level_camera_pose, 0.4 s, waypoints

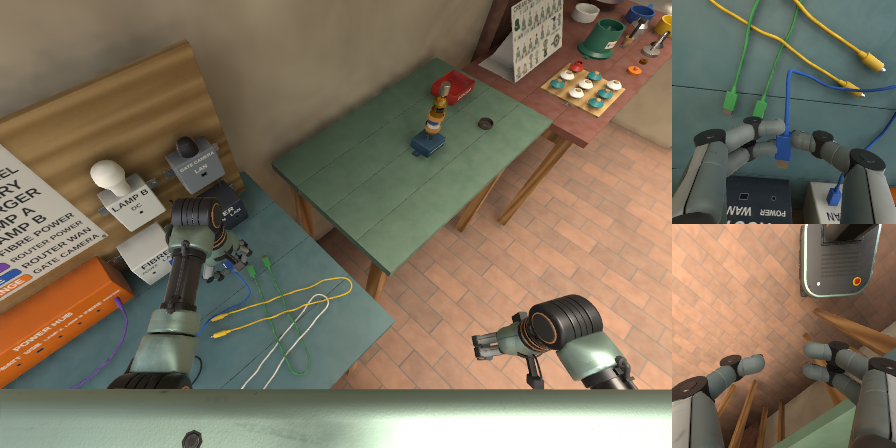R 343 740 136, 0 100 0, -100 0 1, 37, tips 0 -27 129, 12 26 130, -12 26 130. L -253 749 328, 1 100 -2, -69 -1 -72, 7, tips 0 14 128, 12 -7 131, -12 -13 130. Base. Head 0 58. Camera 817, 0 85 52, 100 0 0
R586685284500600500400500501037t500500500i500500500m500500500 L437687332501600498431499428007t500500500i500500500m500500500 B500500500 E500500

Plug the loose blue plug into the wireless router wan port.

L437687332501600498431500428000t500481488i500517489m500516491 B503498462 E499499
